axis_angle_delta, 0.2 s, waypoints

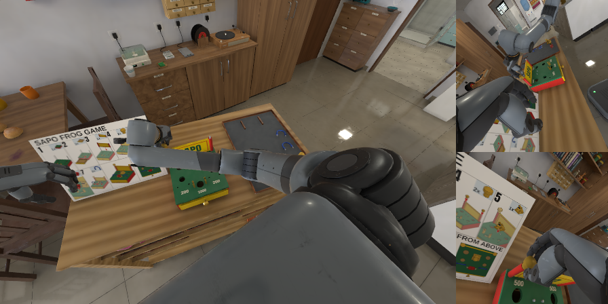R 612 -45 1054, 0 2 -100, 85 -53 -1, 21, tips 15 27 124, 25 66 124, 6 63 124, -13 42 57. L 513 256 1158, -2 0 -100, -17 98 0, 35, tips 17 -21 123, 26 -72 125, 6 -73 124, -15 -73 121. Base. Head -33 54. Camera 109 -40 1596, 49 -32 -81, -55 -84 0

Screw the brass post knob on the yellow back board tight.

right position: 0.2 0.1 -0.1; rotation: -0.05 0.01 -1.00 13.2; gripper: 0.6; thumb: 0.3 1.3 -0.3; index: 0.0 -0.6 -0.1; middle: 0.0 -0.3 -0.2; ring: 0.0 -0.1 0.0
left position: 0.2 0.0 -0.1; rotation: -0.51 0.86 0.04 0.1; thumb: 0.0 0.0 0.0; index: 0.0 0.0 0.0; middle: 0.0 0.0 0.0; ring: 0.0 0.0 0.0
base: 0.0 0.0 0.0
head: 0.1 0.0
